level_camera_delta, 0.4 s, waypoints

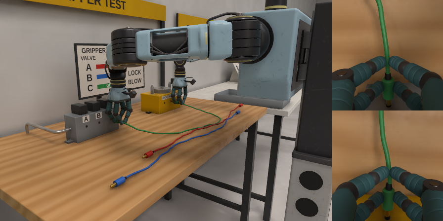R 73 283 1313, 0 100 0, -54 -1 -84, 0, tips 19 -5 132, 19 10 132, -19 13 131, -19 -12 130. L -184 281 953, 0 100 0, -61 0 -79, 1, tips 19 8 132, 19 -9 132, -19 -12 131, -19 14 130. Base. Camera 342, 0 25 97, 100 0 0

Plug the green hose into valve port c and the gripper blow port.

R492500506500500500501t500532476i500456463m500457467r500540469 L492499506500500500499t500467477i500544463m500542467r500458469 B500500500
